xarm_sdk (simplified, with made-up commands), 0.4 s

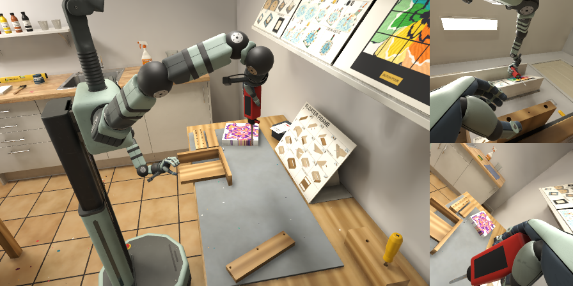R 508 -351 473, 3 14 -99, 35 93 14, 25, tips -17 18 96, 18 50 103, 6 61 105, -12 61 102. L 286 7 23, 46 -88 -7, -10 2 -99, 38, tips 13 -14 105, 17 -65 105, 4 -64 105, -11 -65 102. Base. Camera 154 -1069 816, 26 81 -53, 94 -35 -7
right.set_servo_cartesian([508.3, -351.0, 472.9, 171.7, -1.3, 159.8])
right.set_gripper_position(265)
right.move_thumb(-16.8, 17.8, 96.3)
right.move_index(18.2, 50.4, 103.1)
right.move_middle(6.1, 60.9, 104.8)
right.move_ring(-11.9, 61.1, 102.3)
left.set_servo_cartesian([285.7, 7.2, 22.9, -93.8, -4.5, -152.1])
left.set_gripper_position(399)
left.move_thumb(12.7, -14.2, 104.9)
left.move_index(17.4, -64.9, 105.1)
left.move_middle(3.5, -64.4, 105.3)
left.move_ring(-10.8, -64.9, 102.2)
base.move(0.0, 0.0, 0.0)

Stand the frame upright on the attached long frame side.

right.set_servo_cartesian([507.4, -351.5, 474.1, 171.7, -1.2, 159.8])
right.set_gripper_position(109)
right.move_thumb(7.7, 64.1, 78.2)
right.move_index(16.9, 30.2, 92.5)
right.move_middle(3.9, 44.5, 98.9)
right.move_ring(-9.6, 51.6, 100.0)
left.set_servo_cartesian([301.9, -2.2, 22.6, -93.4, -4.4, -153.5])
left.set_gripper_position(400)
left.move_ring(-10.8, -64.6, 102.2)
base.move(-0.1, -0.1, 0.0)
